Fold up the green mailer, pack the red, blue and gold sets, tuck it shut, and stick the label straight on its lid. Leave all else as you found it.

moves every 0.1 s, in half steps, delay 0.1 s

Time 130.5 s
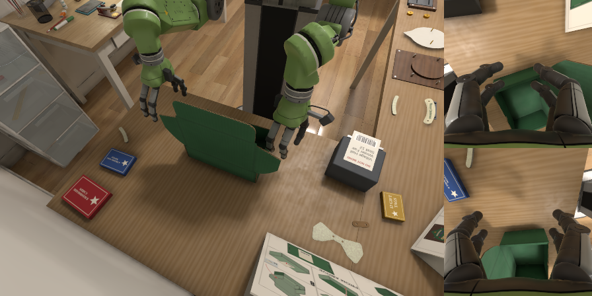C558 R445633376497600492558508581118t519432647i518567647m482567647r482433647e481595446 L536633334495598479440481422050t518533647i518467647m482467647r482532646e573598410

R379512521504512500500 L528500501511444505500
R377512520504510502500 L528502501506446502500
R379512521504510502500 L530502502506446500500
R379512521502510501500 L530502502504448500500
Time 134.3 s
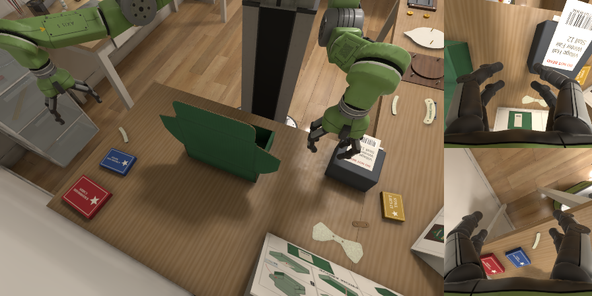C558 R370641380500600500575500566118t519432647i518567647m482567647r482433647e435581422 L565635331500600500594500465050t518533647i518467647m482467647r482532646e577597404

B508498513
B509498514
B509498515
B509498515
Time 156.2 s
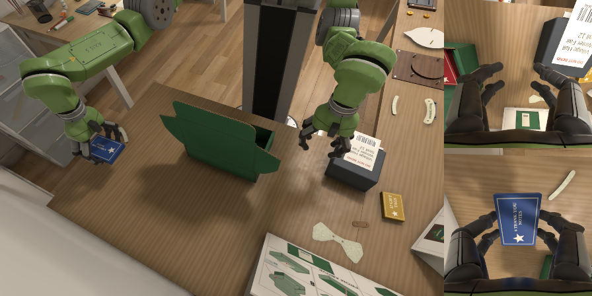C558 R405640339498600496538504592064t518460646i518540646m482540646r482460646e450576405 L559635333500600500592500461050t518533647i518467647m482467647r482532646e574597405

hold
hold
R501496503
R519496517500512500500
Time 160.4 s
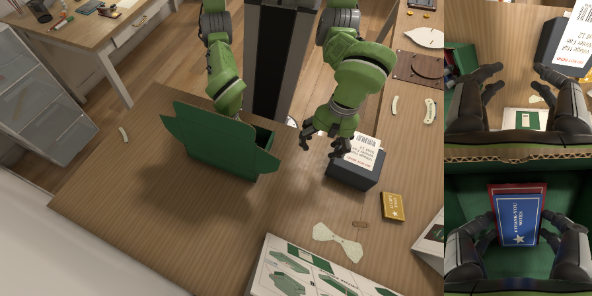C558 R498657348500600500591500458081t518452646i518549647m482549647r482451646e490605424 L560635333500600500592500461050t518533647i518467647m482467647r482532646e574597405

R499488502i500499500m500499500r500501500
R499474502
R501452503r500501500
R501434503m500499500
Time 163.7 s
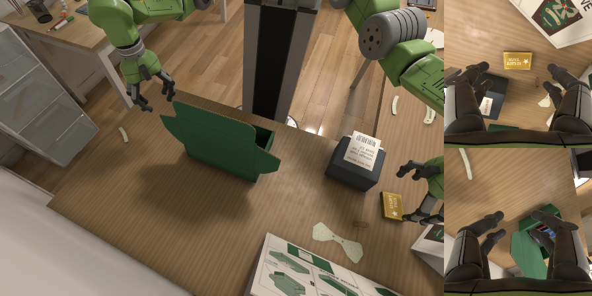C558 R446619365507600497581496559045t518469647i518530646m482530646r482469647e474580435 L609641299499600501475501403098t518557647i518443647m482444647r482557647e590582373

R485500459494444498500 L498498504
R487498460494448498500
R491498475496466500500
hold
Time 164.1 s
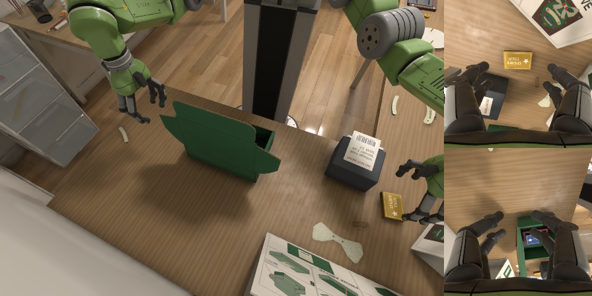C558 R443619356510599497551497586045t518469647i518530646m482530646r482469647e470576426 L609641299500600500476500403098t518557647i518443647m482444647r482557647e590582374

hold
hold
hold
hold
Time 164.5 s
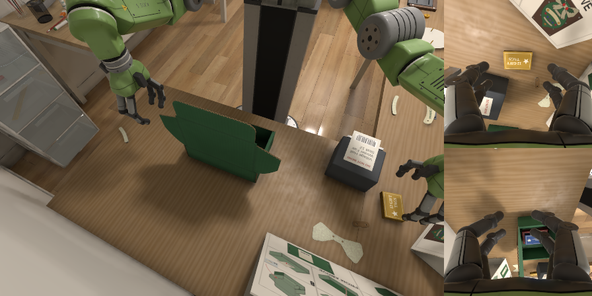C558 R443619356510599496550498587045t518469647i518530646m482530646r482469647e470576425 L609641299500600500476500403098t518557647i518443647m482444647r482557647e590582374

L501538503t500493500i500505500m500504500r500495500
L501576503500502500500t500487500i500510500m500510500r500489500
L501584503i500511500m500511500r500488500
L501574503i500511500m500511500r500488500
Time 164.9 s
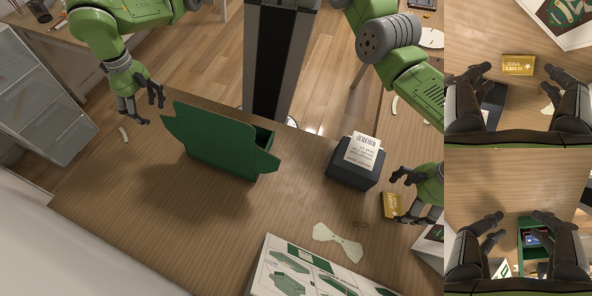C558 R443619355510599496550498587045t518469647i518530646m482530646r482469647e470576425 L609652299499600501475501403083t518548647i518449647m482449647r482550647e590585374

L501554503t500497500i500511500m500511500r500490500
L500532504t500497500i500505500m500504500r500495500
L498514504t500506500i500501500m500501500r500499500
Lt500501500i500506499m500507499r500492499
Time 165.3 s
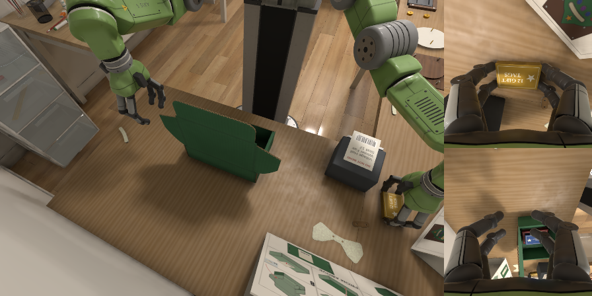C558 R443619356509599496550498587045t518469647i518530646m482530646r482469647e470576425 L610662299499600501475501403072t518545647i518457647m482456647r482544647e591589373

Lt500496500i500513499m500514499r500485499
Lt500490500i500518498m500519498r500480498
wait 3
L500500504
L500484504
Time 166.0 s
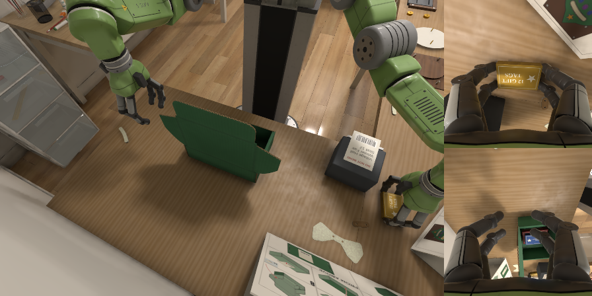C558 R443619356510599496550498587045t518469647i518530646m482530646r482469647e470576425 L609662299500600500475500403070t518545647i518459646m482458647r482543646e590589373

L499460502
L500430500
L498410504
L498396504
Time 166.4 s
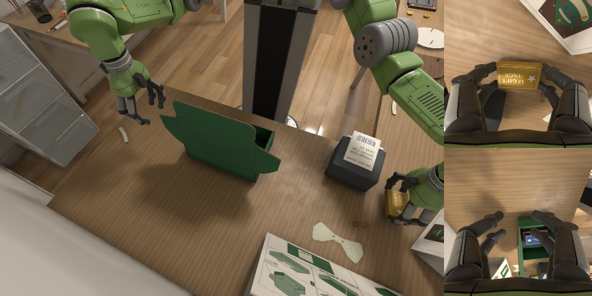C558 R443619355509599497550498587045t518469647i518530646m482530646r482469647e470576425 L609656299500600500475500403070t518545647i518459646m482458647r482543647e590587374

L499398502
L500434500
L499476502
hold
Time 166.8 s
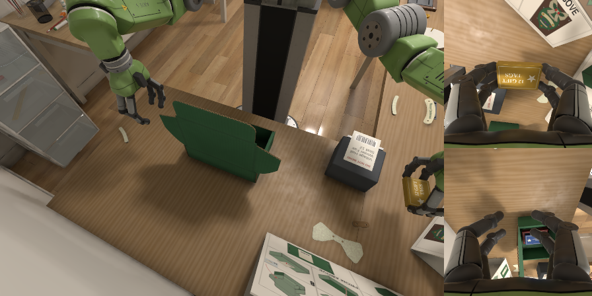C558 R443619356510599496550498587045t518469647i518530646m482530646r482469647e470576425 L609635300500600500475499403070t518545647i518459646m482458647r482543647e590581374

hold
L451500523500482500500
L403502544500464500500
L382504555501460498500
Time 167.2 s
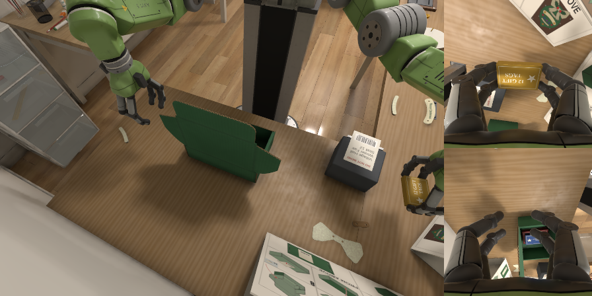C558 R443619355509599497550498587045t518469647i518530646m482530646r482469647e470576425 L606635301499600500480500402070t518545647i518459646m482458647r482543647e589582376

L382502555500458500500
L383504553502458501500
L386504550502458501500
L386506550502458501500
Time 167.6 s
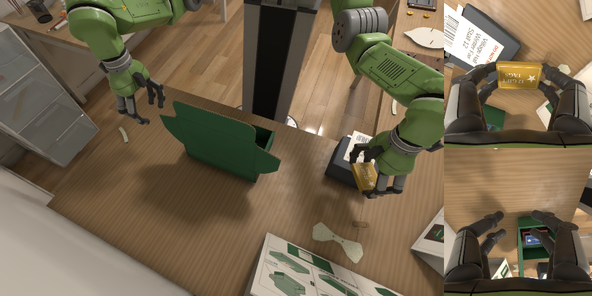C558 R442619356510599496550498587045t518469647i518530646m482530646r482469647e470576425 L580636312500600500511500401070t518545647i518459646m482458647r482543647e579589388

L385506552501458503500
L384504554501458503500
L384504554502458501500
L385504552502458501500
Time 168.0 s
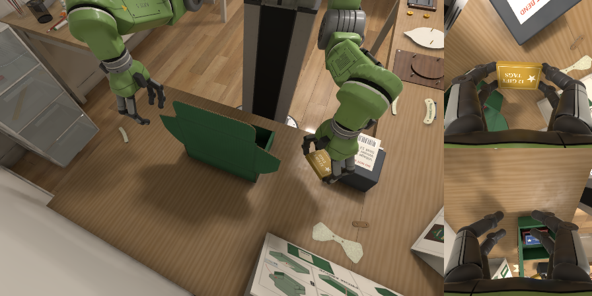C558 R443619355509599497550498587045t518469647i518530646m482530646r482469647e470576425 L556637323500600500542500409070t518545647i518459646m482458647r482543647e572593396

L385504552501458503500
L385504552501458503500
L385504552501458503500
L385504552499458502500
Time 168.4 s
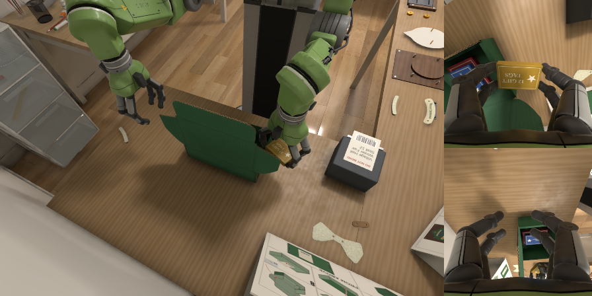C558 R443619356510599496550498587045t518469647i518530646m482530646r482469647e470576425 L534638332501600500565500424070t518545647i518459646m482458647r482543647e566597399

L385504552499458502500
L385502552501458503500
L393508549501462503500
L433540531501476503500
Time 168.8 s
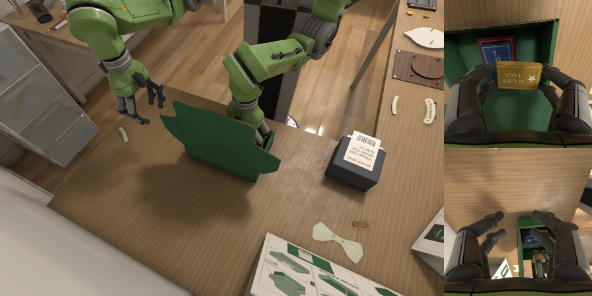C558 R443619356509599496550498587045t518469647i518530646m482530646r482469647e470576425 L506640344501600500588499452070t518545647i518459646m482458647r482543647e556599398

L478570512
L500562504
L504534502
L504516502
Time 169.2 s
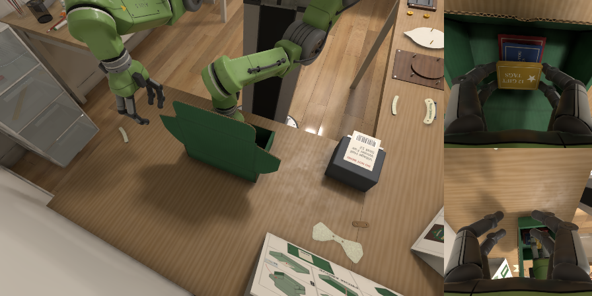C558 R442619356510599496550498587045t518469647i518530646m482530646r482469647e470576425 L497651348501600501592500461070t518545647i518459646m482458647r482543647e553603399

L501510503
hold
L501504503500500500500
hold
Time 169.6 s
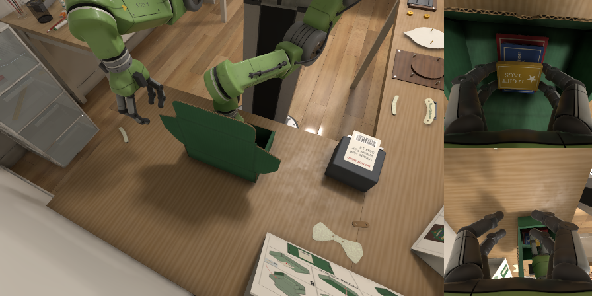C558 R443619356510599496550498587045t518469647i518530646m482530646r482469647e470576425 L497653348500600500592500461070t518545647i518459646m482458647r482543647e553604399

hold
Lt500497500i500508500m500508500r500490500
Lt500501500i500500501m500501500r500500501
Li500499500m500499500r500501500
Lt500501500i500498500m500498500r500501500
Lt500502500i500498499m500498500r500501499
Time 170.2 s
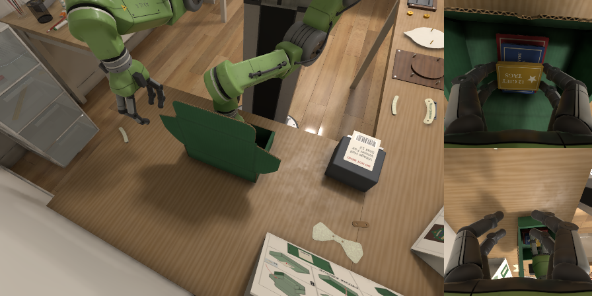C558 R442619356510599496550498587045t518469647i518530646m482530646r482469647e470576425 L497653348500600500592500461073t518547647i518458647m482457647r482546647e553604399

Lt500503500i500497500m500497500r500502500
Lt500507500i500491500m500492500r500507500
Lt500504500r500506500
Lr500504500
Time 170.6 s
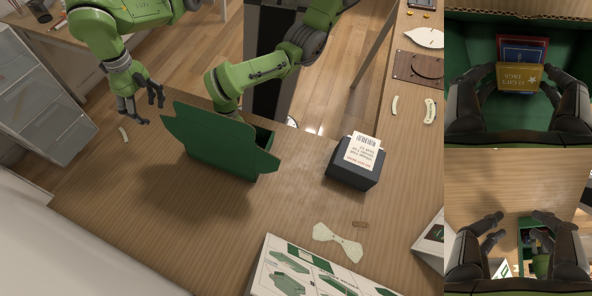C558 R442619356510599496550498587045t518469647i518530646m482530646r482469647e470576425 L497654348500600500592500461083t518552647i518452647m482452647r482550647e553604399

hold
L502492501
L502482501
L502468501
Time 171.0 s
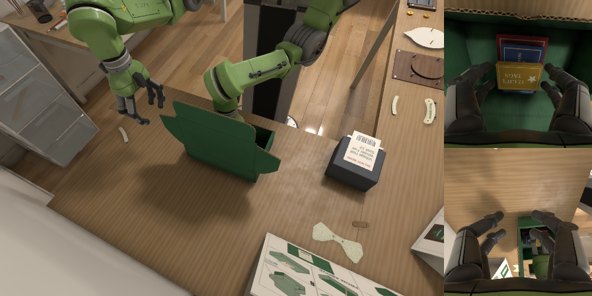C558 R442619356510599496550498587045t518469647i518530646m482530646r482469647e470576425 L497653348500600500592500461088t518552647i518448647m482448647r482552647e553604399

L502454501
L501458503
L501478503
hold
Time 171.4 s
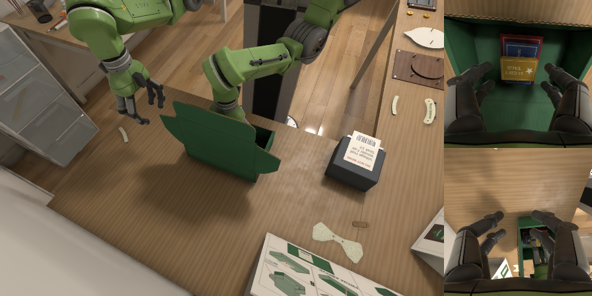C558 R442619356510599496550498587045t518469647i518530646m482530646r482469647e470576425 L497645348499600500592501461088t518552647i518448647m482448647r482552647e553602399

hold
hold
L502500501
L502490501t500493500i500505500m500505500r500495500
L502472501t500488500i500511500m500511500r500489500
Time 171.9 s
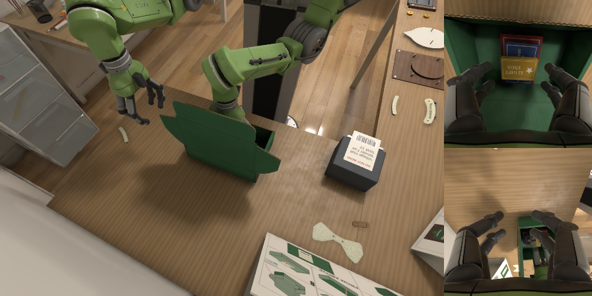C558 R442619356510599496550498587045t518469647i518530646m482530646r482469647e470576425 L497645348500600500592500461088t518552647i518448647m482448647r482552647e552602399

L523452497t500488500i500512500m500512500r500488500
L557438487i500512500m500512500r500488500
L581432482t500496500i500512500m500512500r500488500
L591430479500504500500i500506500m500506500r500494500
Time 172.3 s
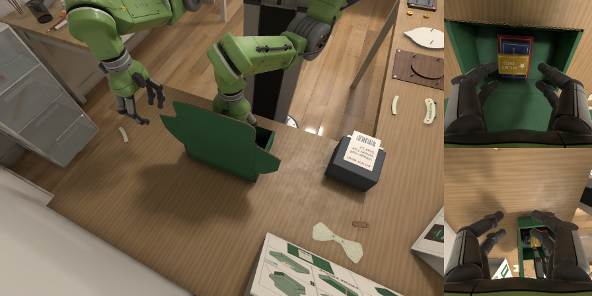C558 R442619356510599496550498587045t518469647i518530646m482530646r482469647e470576425 L502635347499600500592500461064t518540647i518460647m482460647r482540647e555598399

L597436475500512500500t500496500i500505500m500505500r500495500
L602448469498524499500t500495500i500504500m500504500r500496500
L601464466494536498500t500495500
L595480464493546497500t500498500i500501500m500502500r500499500
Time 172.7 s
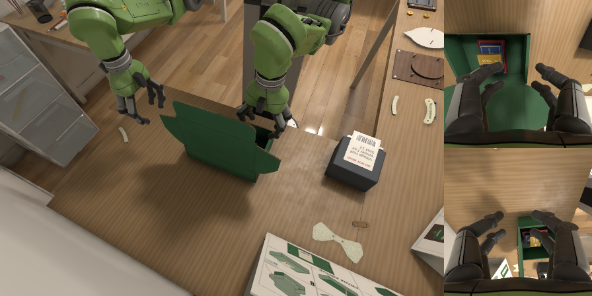C558 R443619356510599496550498587045t518469647i518530646m482530646r482469647e470576425 L523622341498600499588501453053t518536647i518467647m482467647r482533647e564588401

L583490463493552497500t500495499i500507499m500507499r500493499
L567496463496554500500t500497500i500501500m500501500r500499500
L552498463499554502500t500496499i500505499m500505499r500495499
L537500463504554502500t500499500i500498500m500497500r500502500
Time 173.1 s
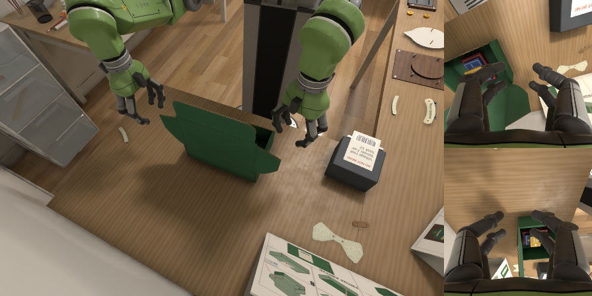C558 R443619356510599496550498587045t518469647i518530646m482530646r482469647e470576425 L540619333497600496565499424043t518531647i518472646m482472646r482528646e570585402

L520498463506554502500r500502500
L505498461503554503500t500501500
L495498461500554504500
L488498462498554504500
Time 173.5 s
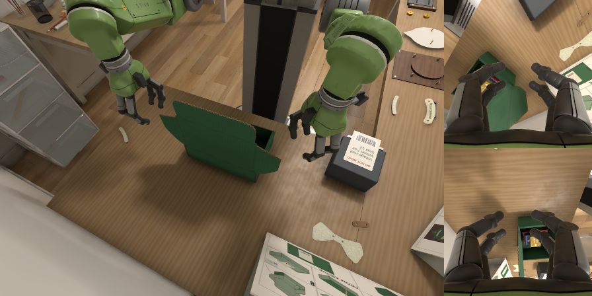C558 R443619356510599496550498587045t518469647i518530646m482530646r482469647e470576425 L545619324494600501528503404043t518530647i518471646m482470646r482530646e570580394

L483498463497554503500
L480498464498554504500
L479498463498554506500
L477498462496554505500
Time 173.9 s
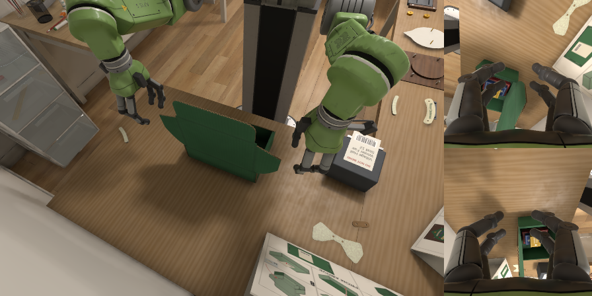C558 R443619356510599496550498587045t518469647i518530646m482530646r482469647e470576425 L542619316492600505487504401044t518531646i518470646m482470646r482530646e567576385

L482498471497542503500
hold
hold
hold
